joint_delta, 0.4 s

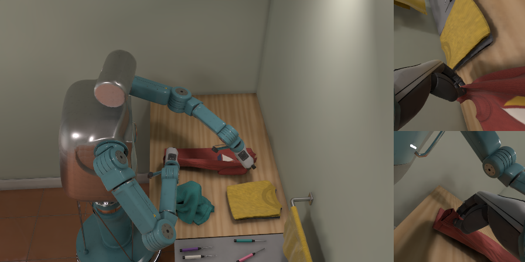R joints 48 46 -80 131 42 -24 9, 309 22 838, 3 50 -87, 23 84 49, 3, tips 16 42 121, 21 59 124, 4 60 124. L joints 85 -10 -84 45 47 -61 -12, 650 -51 846, 34 48 -81, -48 83 29, 0, tips 16 -41 123, 21 -56 125, 4 -54 124. Torso joints 247. Base. Camera 239 -1180 2220, 11 70 -71, 99 -14 2

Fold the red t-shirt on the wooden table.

R489509473468502546469497t501508497i500491497m500497499 L472467493436485541491500t500488495i499509497m500502499
